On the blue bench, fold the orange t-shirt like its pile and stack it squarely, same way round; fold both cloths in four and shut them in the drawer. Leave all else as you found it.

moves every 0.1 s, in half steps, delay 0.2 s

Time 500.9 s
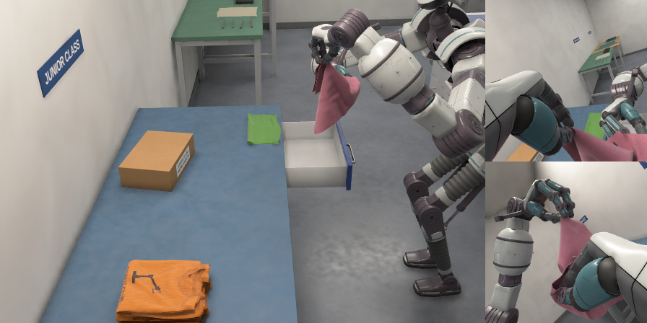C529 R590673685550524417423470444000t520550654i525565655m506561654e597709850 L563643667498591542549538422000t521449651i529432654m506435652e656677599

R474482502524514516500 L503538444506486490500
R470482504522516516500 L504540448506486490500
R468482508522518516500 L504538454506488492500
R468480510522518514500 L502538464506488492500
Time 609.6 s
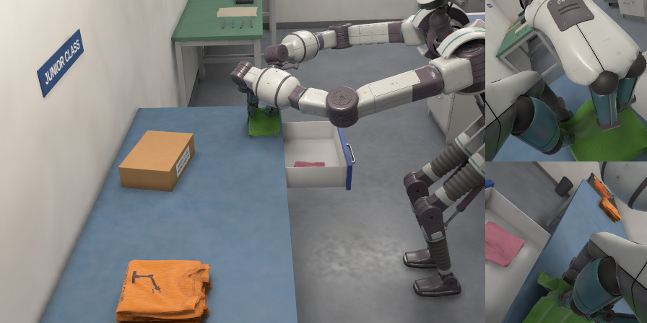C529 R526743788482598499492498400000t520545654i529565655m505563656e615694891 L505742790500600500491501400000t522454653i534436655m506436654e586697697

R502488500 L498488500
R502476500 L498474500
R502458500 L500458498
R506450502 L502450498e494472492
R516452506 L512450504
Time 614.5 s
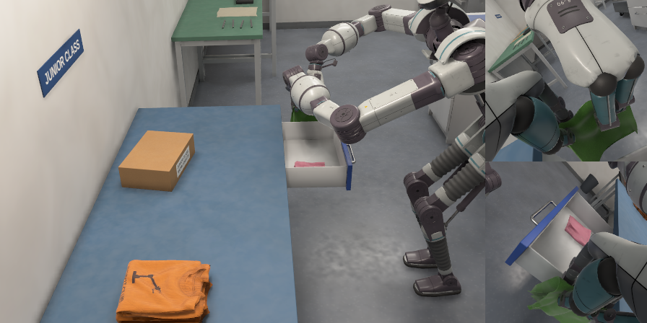C529 R578763842482598508499508400000t520545654i529565655m505563656e672685929 L557762842500599511498511401000t522454653i534436655m506436654e594719705

hold
hold
hold
R500500492502500500500 L498498492502500500500
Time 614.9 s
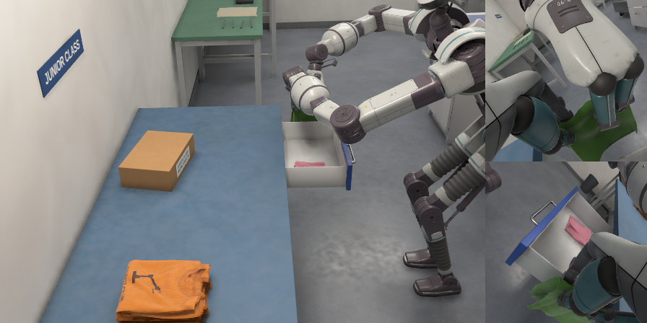C529 R578763842482598508499508400000t520545654i529565655m505563656e672685929 L557762842500599511498511401000t522454653i534436655m506436654e594719705

R500500484506500500500 L498498482506500500500
R500502474508500500500 L498500470508500500500
R500502466510500500500 L498502462510500500500
R500504462512500500500e464508486 L498502460512500500500
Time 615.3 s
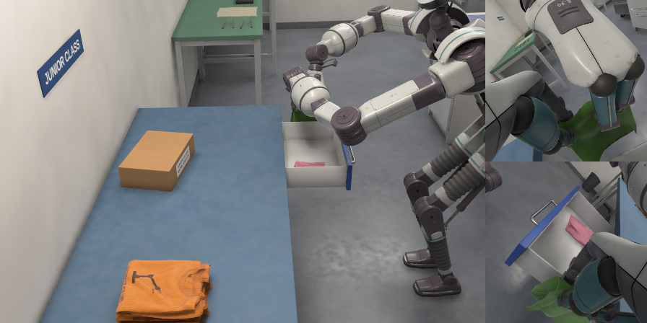C529 R578763840482598511499511401000t520545654i529565655m505563656e670685929 L557761840500599513498513401000t522454653i534436655m506436654e594720703

R500504462512502500500 L498502460512500500500
R500504460512502500500 L498504460512500500500
R500504462512500500500 L498504460512500500500
R500506462512500500500 L498506462512500500500
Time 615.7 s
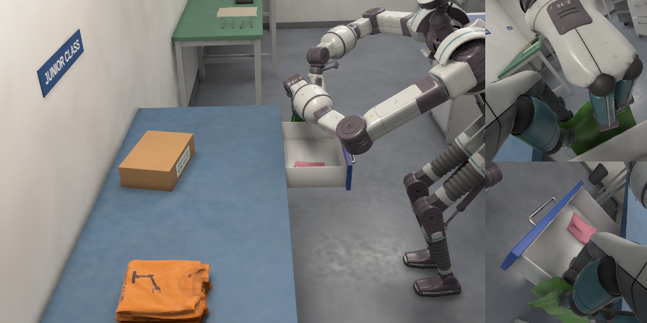C529 R578764831482596519499519402000t520545654i529565655m505563656e662688925 L557762831500598522498522403000t522454653i534436655m506436654e599726691

R500508462510500500500 L498506462510500500500
R500510462510500500500 L498512462508500500500e518512460
R500512464508500500500 L498510464508500500500
R500516466508502500500 L498516464508500500500
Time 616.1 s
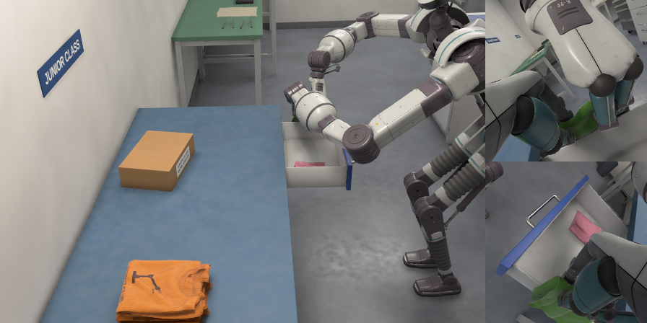C529 R578765824482595526499527404000t520545654i529565655m505563655e654692921 L557764824500596529498529404000t522454653i534436655m506436654e603730683

R500520468508502500500 L498518466508500500500
R500524472506500500500 L498522470506500500500
R500528476504500500500 L498526474
R500530480e482512486 L498530478
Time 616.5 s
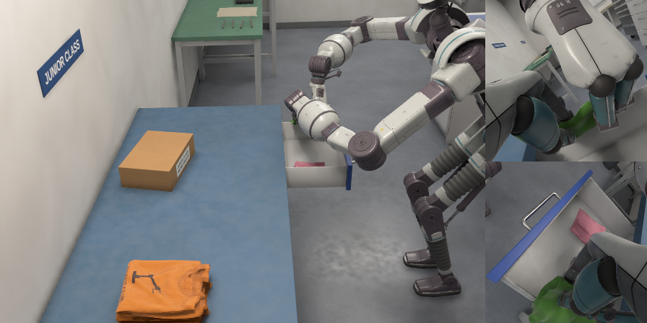C529 R578768818483593531499531405000t520545654i529565655m505563655e648695918 L557767818500594534498534406000t522454653i534436655m506436654e607733678

R500532484 L498532482
R500532484 L498534484
R500534484 L498532484
R500534484 L498530482
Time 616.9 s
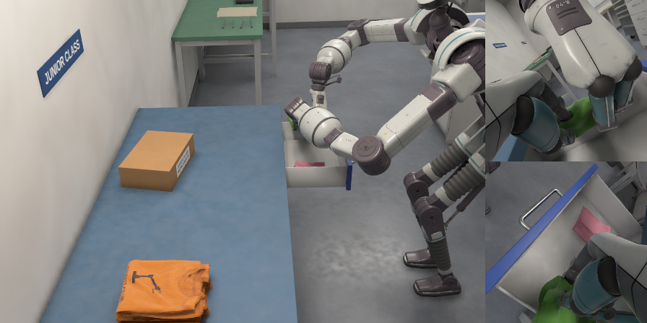C529 R578775813483593532499532405000t520545654i529565655m505563655e644699914 L557774814500594535499535406000t522454653i534436655m506436654e611737674

R500532482 L498530482
R500530478498500500500 L498528478
R500526476 L498526474498500500500
R500524474496500500500 L498524472496500500500e506496484
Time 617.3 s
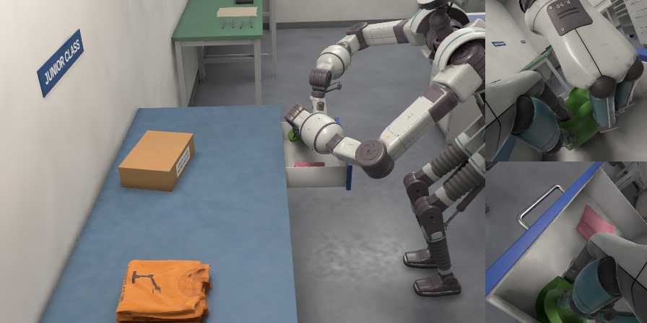C529 R578781810483593532499532405000t520545654i529565655m505563655e642702912 L557780811501594535498535406000t522453653i534436655m506436654e613739673

R500522472 L498522472e504494482
R500520474 L498518474496500500500e506496484
R502518476498500500500 L500516476e506500486
R500512482 L498508480
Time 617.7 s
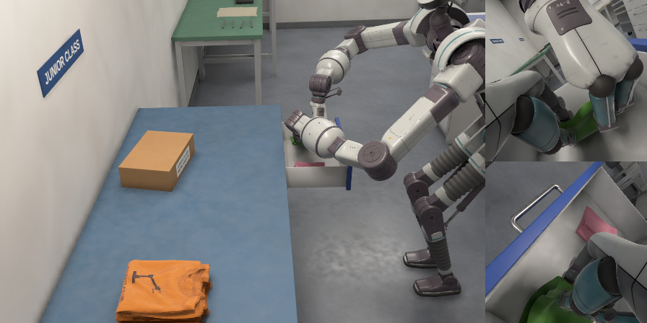C529 R578786805483594530499530405000t520545654i529565655m505563655e640706909 L556785805501594533499533406000t522454653i534436655m506436654e615739670

R500508488 L498506484
R500502494498500502500 L498502492
hold
hold
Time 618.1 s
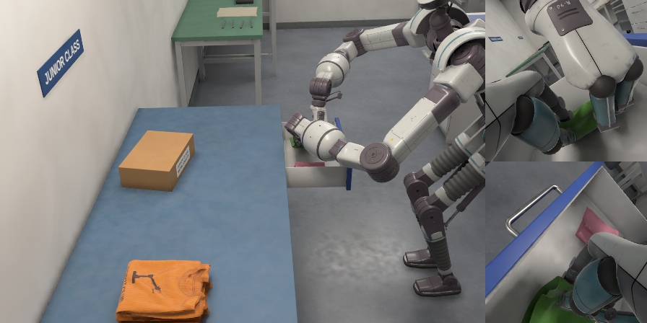C529 R578788801482594529499529404000t520545654i529565655m505563655e638708906 L556787801501595532499532405000t522454653i534436655m506436654e616739667

hold
R498504496 L498502496498502500500
R500506490498502500500 L498504490
R500510486 L498508486496500500500
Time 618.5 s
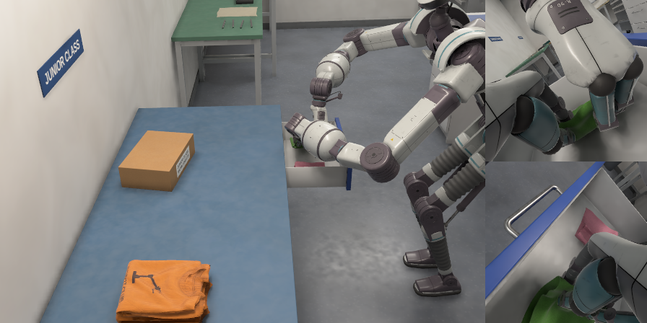C529 R578788801482594528499529404000t520545654i529565655m505563655e638708906 L557787801501595531498531405000t522454653i534436655m506436654e616739667

R500512482496500500500 L498510480494500500500
R500512478494500500500 L498510478
R500510478 L498508478496500500500
R500508480498500500500 L498506478
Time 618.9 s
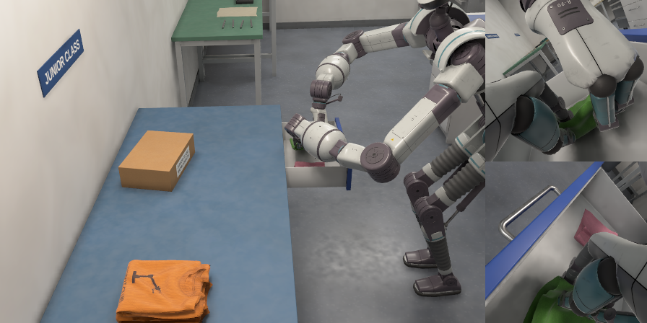C529 R577790797482595526499526403000t520545654i529565655m505563655e638711905 L556789797501596529498529404000t522454653i534436655m506436654e617739665

R500506482498500500500 L498504480496500502500
R500506486 L500504486
R500504490498500500500e494498496 L498502492
L498500494
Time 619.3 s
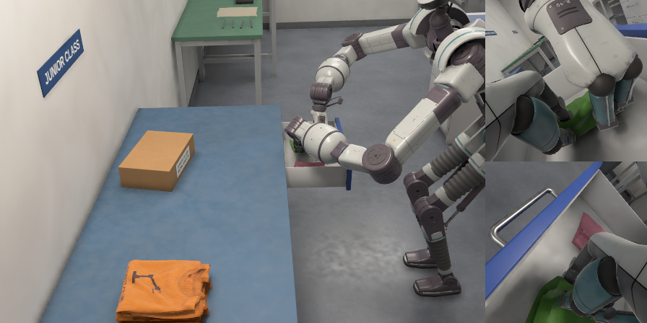C529 R577792793482595524499525403000t520545654i529565655m505563655e636712903 L556790794500596526498526404000t522454653i534436655m506436654e617738663

hold
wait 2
R500500498t504525491i500486494m502492496 Lt502476491i495516493m500505497
Rt502510496i501499498m501504498 L498498498t501491496i496504497m499495499
R500500496t501493499i501514500m500520502 L498498494t500509500i498485501m499484501
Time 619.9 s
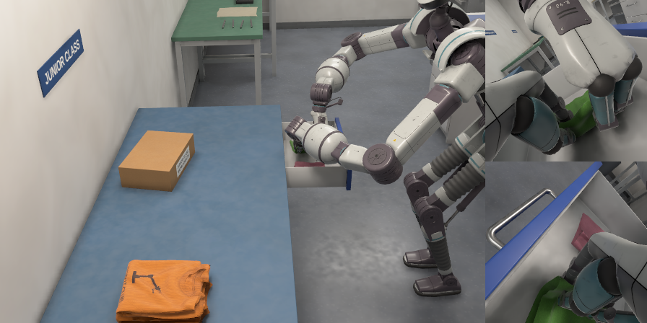C529 R577792793482595524499524403000t520545654i529565655m505563655e636712903 L556790793500596526498526404000t522454653i534436655m506436654e618738662

R500500492t501486500i500516501m500516500 L498498492t501515500i499483500m500487500
R500498492t501483500i500519500m500514498 L500498492t501518501i499482500m500484500
R500498492t500490500i500510500m500507498 L500498494t500511501i499489499m500491500
R500498492t500497500i500504499 L500498494t500504500i499496499
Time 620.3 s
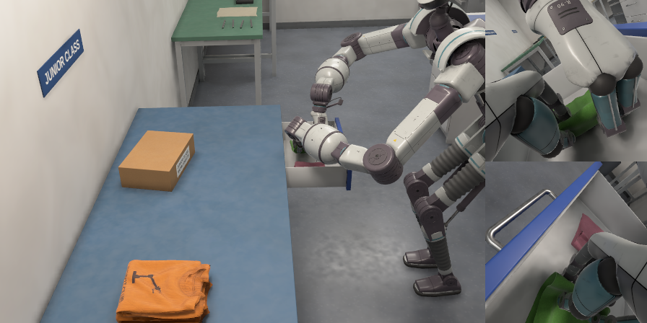C529 R578792792482596524499524403021t521537653i530578655m506579656e635712902 L556790792500596526498526404020t521462653i531422656m506423654e618738662

R500498492 L500498494m500499500
R498498492i500499500 L500498492t500499500i500501500
R498500492 L500498492
R500500490 L500500490
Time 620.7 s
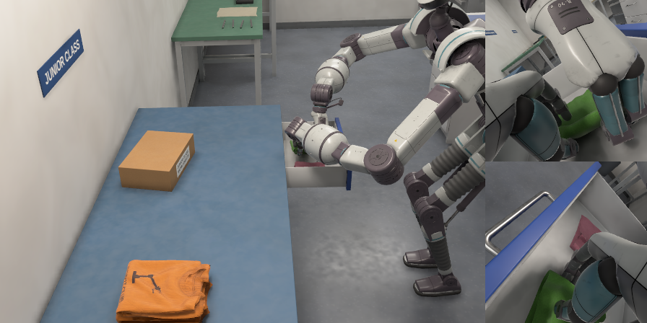C529 R578792790482596524499524403033t521531653i530585654m506584654e634713901 L556790790500596526498526404034t521469653i529415655m506415654e618738661

R500498488 L500500488
R500498486 L500498486
R500500484 L500498484
R502500484 L500500482
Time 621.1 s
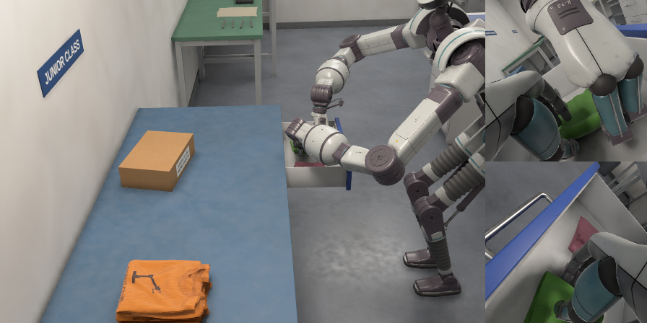C529 R577791788482596524499524403033t521531653i530584654m506584654e633713900 L556790788500596526498526404033t521469653i530416655m506416654e619738659

R500498484 L500500484
R500498490
L500500498
L500500500
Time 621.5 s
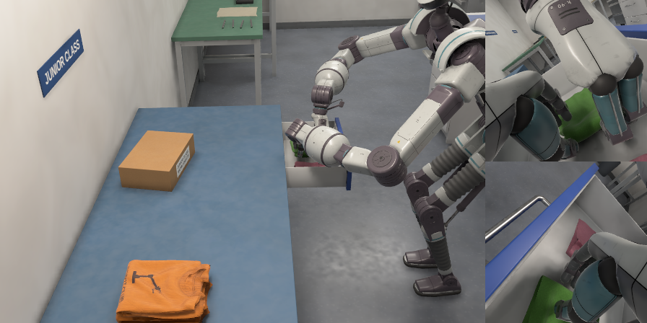C529 R577791784482596524499524403033t521531653i530584654m506584654e631715897 L556789785500596526498526404033t521469653i530416655m506416654e620737657

hold
R500498498t500498500i500502500m500502500 L500496500t500501500i500498500m500498501
R500482496498500500500t500496500i500505500m500505500 L500482496498500500500t500505500i500495500m500495501
R500464492494500500500t500496500 L500464492494500500500t500508500i500492500m500492500e486472486
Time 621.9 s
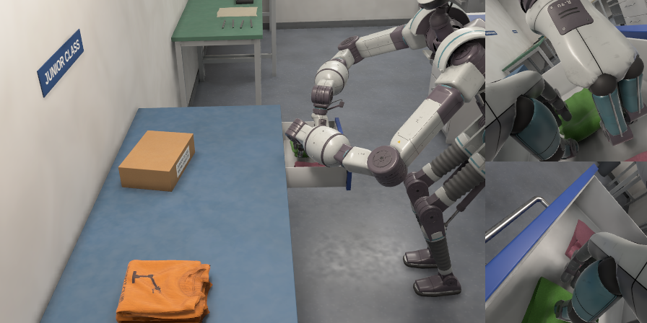C529 R577791784482596524499524403033t521531653i530584654m506584654e631715897 L556789785500596526498526404033t521469653i530416655m506416654e620737657

R500440490490500500500 L500440490492500500500t500510500i500490500m500490500e476458484
R502424490488500500500 L500424490488500498500t500509500i500491500m500491500
R500414494488500500500 L500416494486500498500i500494500m500494500
R500416498486500498500e504464522 L500416498486500500500
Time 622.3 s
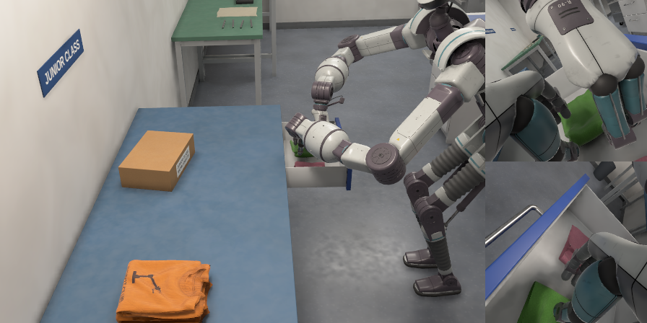C529 R577784783482596520499520402041t521527653i530589654m506589654e631712899 L556782783500597523498523403048t521476654i530408655m506408655e618732654

R500422498484502498500 L500420498486498500500
R500428498482504496500 L500422494486496500500
R502444492482510492500 L500430486490492498500e482454486
R502460490480516490500 L498442476496486498500e496462474
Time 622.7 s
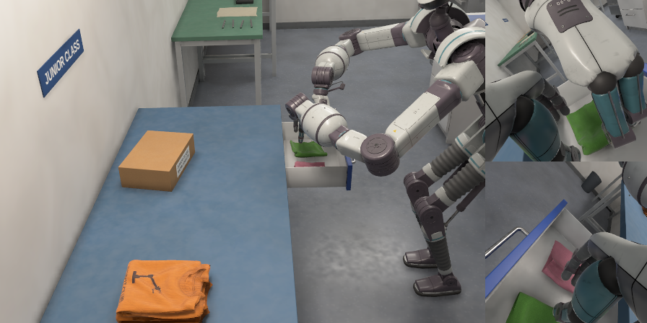C529 R577766781482598510498510401042t521527653i530589654m506589654e633706903 L556765782499599513499513401059t521481654i530402655m506402655e611722653

R502472486480520488500 L498452464498484498500
R504476482478520486500 L498456456498482500500
R506478478478520488500 L498460450498482500500
R508482478480522488500 L497464446500482500500
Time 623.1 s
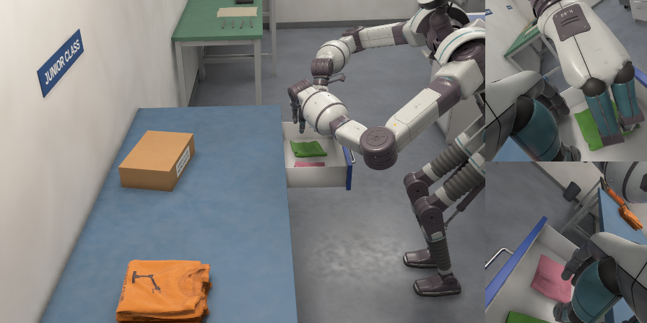C529 R578756779489599498488496401042t521527653i530589654m506589654e636704906 L556752777499600508508508401059t521482654i530402655m506402655e610714648

R508486478480522488500 L497468444500482498500
R508488478480520488500 L495472442498482498500
R510494476480520492500 L495476444498484500500
R510496476482522498500 L498480448500484502500
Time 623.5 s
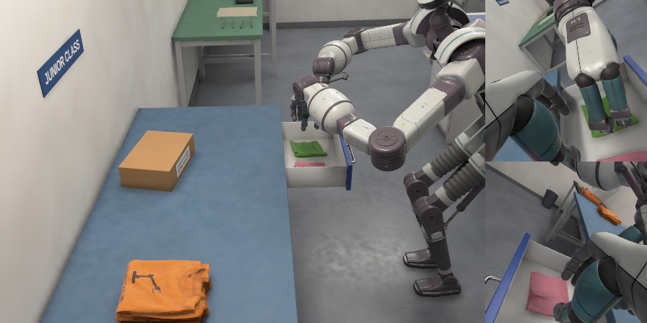C529 R580752773496599484472483405042t521527653i530589654m506589654e639707908 L555744765498600508521508403059t521482654i530402655m506402655e615710639

R514500476484524506500 L500484450502482502500e534482456
R514500474486524512500 L498484448502482500500e536480454
R516500470488524516500 L497486446502482500500
R516500468490526516500 L498488448504482502500
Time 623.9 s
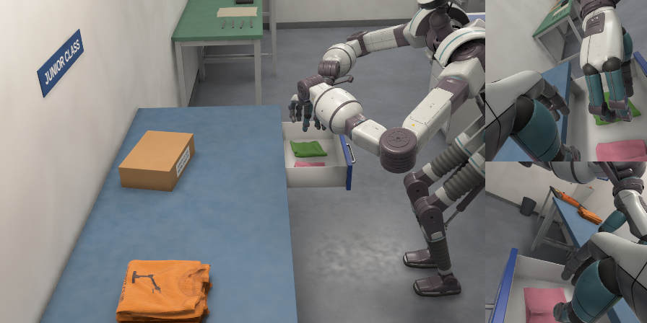C529 R582751767493595471456471415042t521527653i530589654m506589654e645713909 L554739753496600508535508407059t521482654i530402655m506402655e623705627

R518500466490526516500 L498490448504482502500
R518502466488526516500 L497488446502482502500
R518502466488526516500 L497488446502482502500
R518502468490526516500e546592452 L497492446502482502500
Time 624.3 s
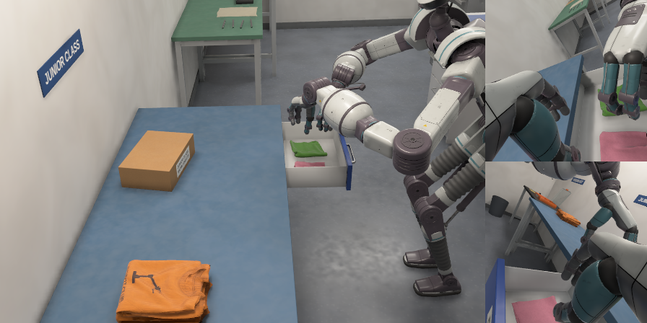C529 R585750760477591466445459427042t521527653i530589654m506589654e652729904 L553736741494599510547511412059t521482654i530402655m506402655e631702619

R518502468490528516500e549594446 L497492444502482502500
R520502470490528516500e559598437 L497492444504482502500
R520502472490526516500 L497492442504480502500
R522502474490526518500 L499492442502480502500
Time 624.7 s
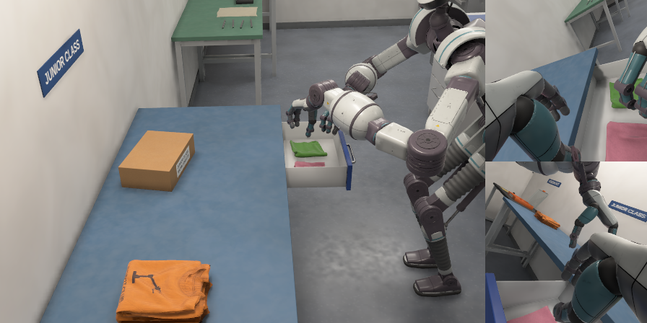C529 R587750754464586464438449440042t521527653i530589654m506589654e659743896 L553734732492599510557513419059t521482654i530402655m506402655e638700613

R520504476490528518500 L499492442502482502500
R522506480490528516500 L497494440502482502500
R526506482492528516500 L499494438504480502500e550472470
R532506486494528518500 L499494438504478504500e552468470
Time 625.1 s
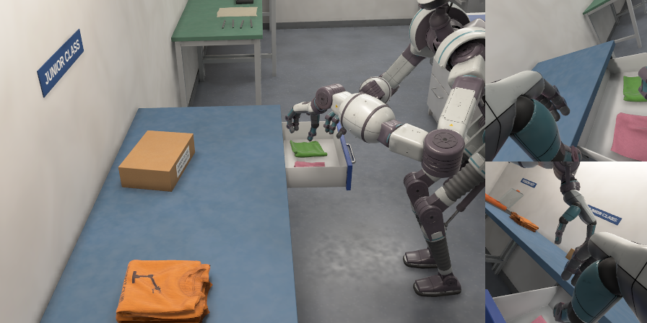C529 R591750749446577466434437459042t521527653i530589654m506589654e679765877 L552732718488599512568517429059t521482654i530402655m506402655e650695605

R542508490496528518500e611552425 L501492434502476506500
R552514492496528518500e621542429 L501492432502474506500
R560518493496528518500e633530431 L501494430504472506500
R566520493496528516500e637518435 L501494432504474508500
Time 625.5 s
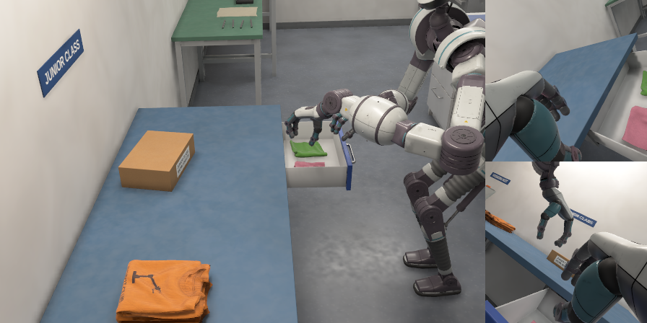C529 R596751747434570473435428473042t521527653i530589654m506589654e695774866 L552731706484598512577520440059t521482654i530402655m506402655e658690600

R566522495496528516500e627506443 L501496434502474508500
R564526499496528518500e610496455 L501496438502474506500
R560536511498524516500e586486483 L501496442502474506500
R556542523500520514500 L503496444502474506500
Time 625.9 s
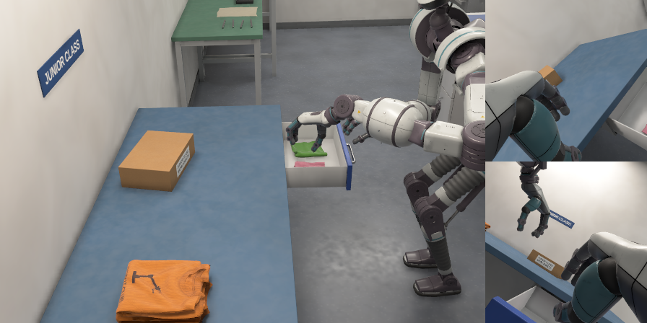C529 R609754746422561485440421489042t521527653i530589654m506589654e722778853 L551730691477597511586526457059t521482654i530402655m506402655e670684595

R546550540500516514500 L504498452502476506500
R538556552500512512500 L502498460500478506500
R527562558500510510500 L502500468500480504500
R517566558500510508500 L502500472500482504500
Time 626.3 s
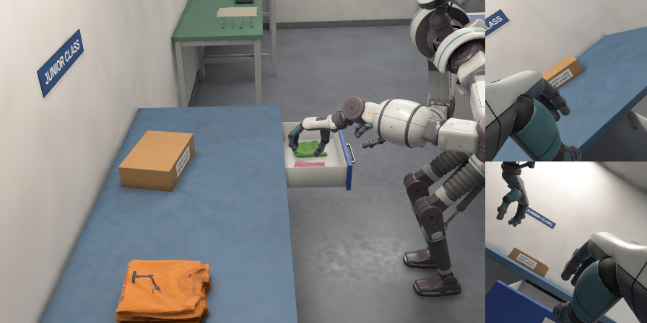C529 R620761751414551496449414498042t521527653i530589654m506589654e737774854 L552729679471595509592530474059t521482654i530402655m506402655e678678592

R505568558502508508500 L502500474500486504500
R499568556502504508500e482480552 L504500478500490502500
R496564552e478482548 L502500486498492502500
R494554546502502504500e484486536 L500502492498492502500
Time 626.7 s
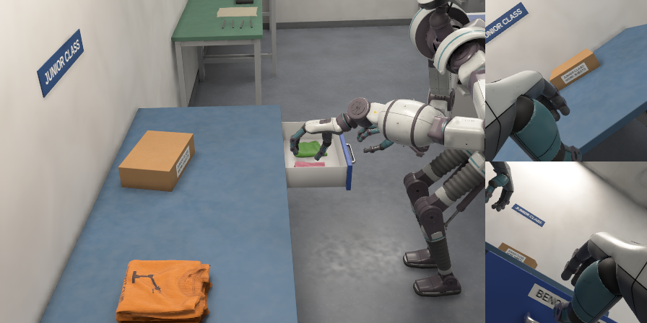C529 R624774763411545500455411501042t521527653i530589654m506589654e738769865 L552729673467594505593533486059t521482654i530402655m506402655e682676591

R494542534 L500502496
R496528522 L502500498500498500500
R500514512500500500500 L502500498
hold
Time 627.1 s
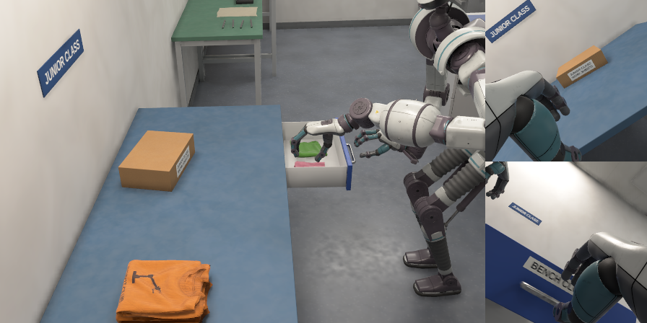C529 R623786773409542501458409501042t521527653i530589654m506589654e735765874 L552729671466594503593534491059t521482654i530402655m506402655e683675591

hold
hold
R494502500
R490502500
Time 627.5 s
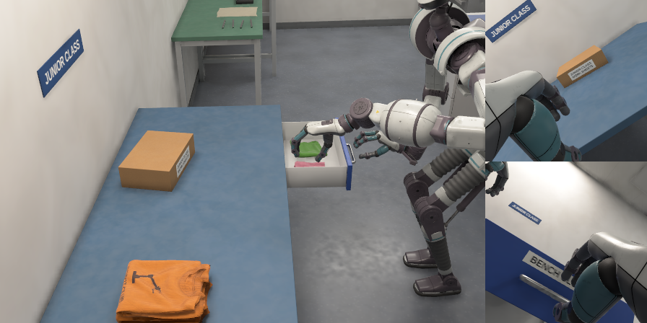C529 R624787774409542501458409501042t521527653i530589654m506589654e734765875 L552729670466594503594534491059t521482654i530402655m506402655e683675591

R482504500
R478506502
R476506502
R478506502
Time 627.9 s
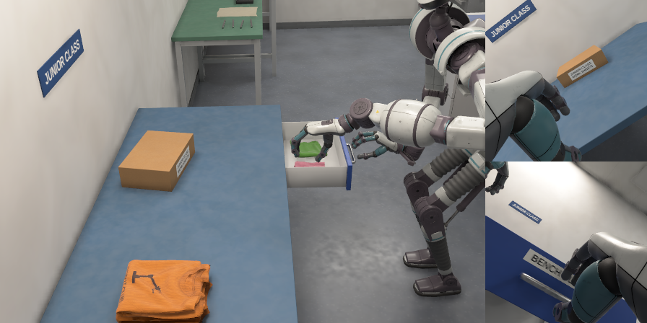C529 R621788774409542501458409501042t521527653i530589654m506589654e733766874 L552729670466594503594534491059t521482654i530402655m506402655e683675591

R480504500
R482504500
R486504500
R490502502
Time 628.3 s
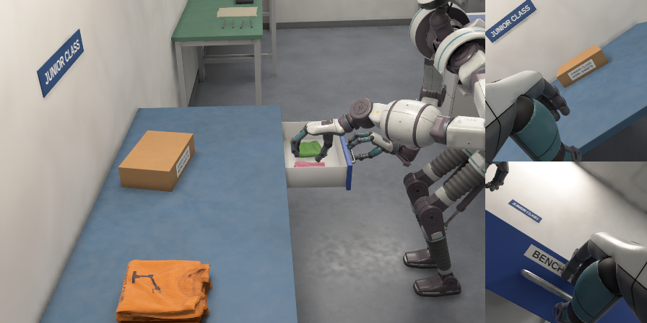C529 R616789774409542501458409501042t521527653i530589654m506589654e731767874 L552729670466594503594534491059t521482654i530402655m506402655e683675591

hold
R498500500
hold
hold
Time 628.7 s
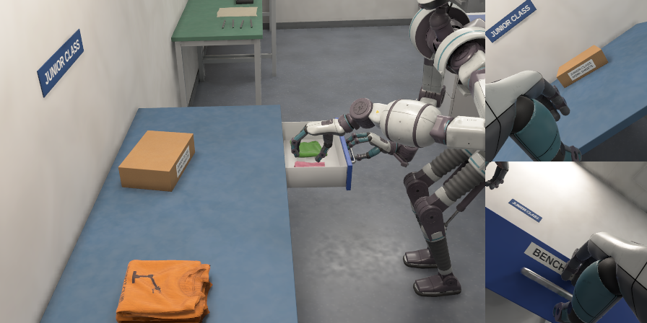C529 R614789775409542501458409501042t521527653i530589654m506589654e730767873 L552729670466594503594534491059t521482654i530402655m506402655e683675591

Rt500503500i500499500m500499500
Rt500506500i500496500m500495500
hold
Rt500505500i500496500m500495500
Rt500504500i500496500m500495500
Rt500504500i500496500m500495500
Rt500504500i500496500m500495500
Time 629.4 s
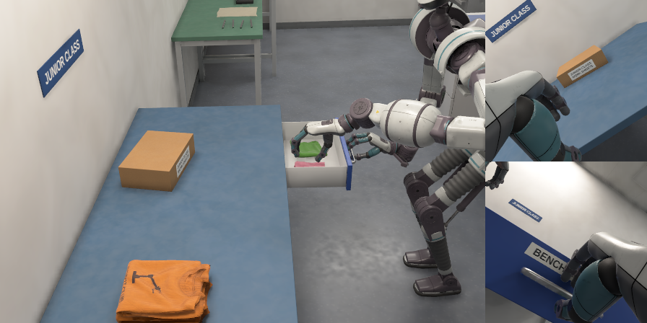C529 R614789775409542501458409501031t522533653i530585654m506584654e730767873 L552729670466594503594534491059t521482654i530402655m506402655e683675591

Rt500504500i500496500m500495500
Rt500504500i500496500m500495500
Rt500499500i500496500m500495500
Ri500496500m500495500
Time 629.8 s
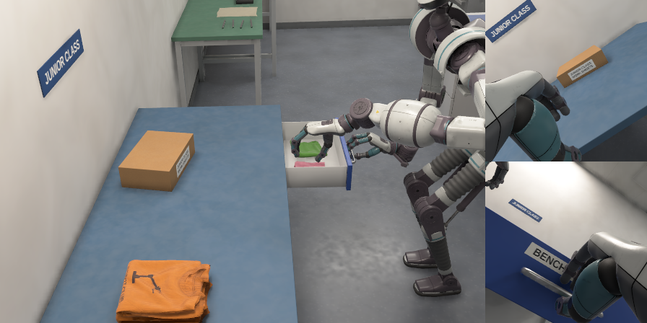C529 R615789775409542501458409501021t522537653i530580654m506578654e730767873 L552729670466594503594534491059t521482654i530402655m506402655e683675591

Ri500496500m500495500
Ri500495500m500495500
Ri500495500m500495500
Ri500495500m500495500
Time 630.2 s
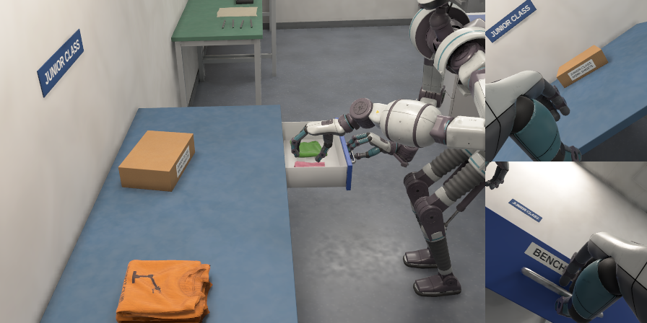C529 R615789775409542501458409501017t522536653i530575655m506571654e730767873 L552729670466594503594534491059t521482654i530402655m506402655e683675591

Ri500495500m500495500
Ri500495500
Ri500495500m500499500
Rt500507499i500497499m500498499
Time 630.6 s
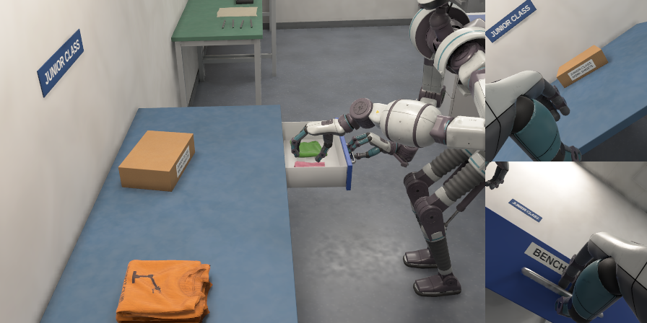C529 R614789775409542501458409501011t522536653i530569655m506566655e730767873 L552729670466594503594534491059t521482654i530402655m506402655e683675591

Rt501517496i500493496m501495497
Rt502525492i500488494m501492496
Rt502525491i499486493m501491495
Rt502525491i499486494m500490495
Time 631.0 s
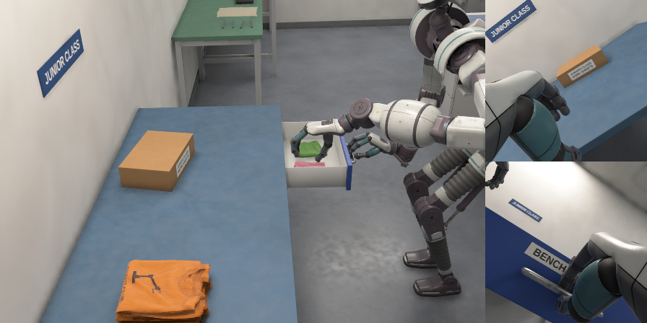C529 R614789775409542501458409501007t522539653i530566654m506565655e730767873 L552729670466594503594534491059t521482654i530402655m506402655e683675591

Rt502524492
hold
hold
hold
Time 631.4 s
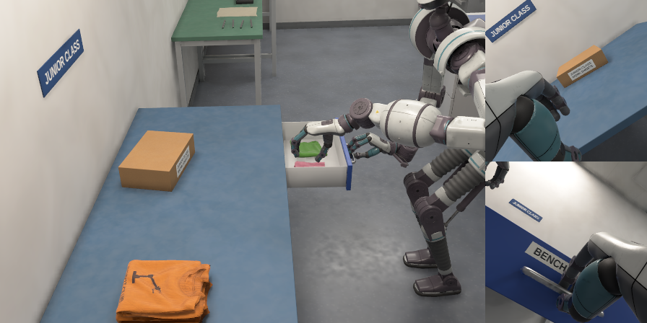C529 R614789775409542501458409500004t521540653i530565653m505565654e729768873 L552729670466594503594534491059t521482654i530402655m506402655e683675591

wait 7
R494498500
R482498500
R468498500
R458496500t502524492i500492497m501495498
R452492500t502524491i500493497m501498500
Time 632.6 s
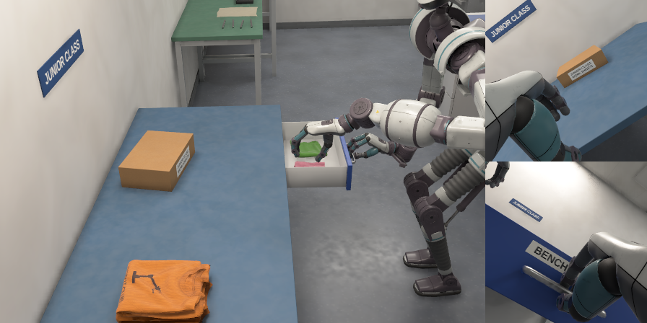C529 R612790775409542501458409500000t522542652i529559651m506559651e729768873 L552729670466594503594534491059t521482654i530402655m506402655e683675591

R452490500
R454490500
R454490500t503524492i499493497
R454490500t503523492
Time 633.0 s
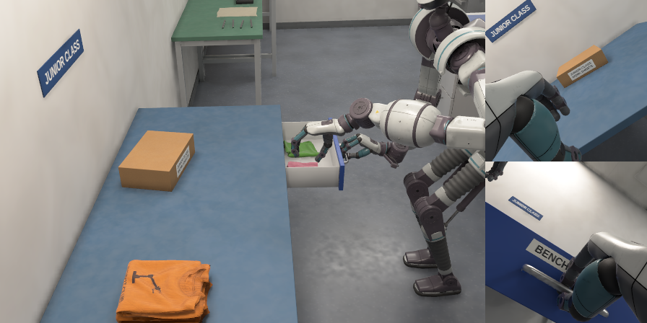C529 R601790775409542501458409501000t521543652i530557651m507556651e722771870 L552729670466594503594534491059t521482654i530402655m506402655e683675591

R454490498
R454490498
R456490498
R456490498e468506494
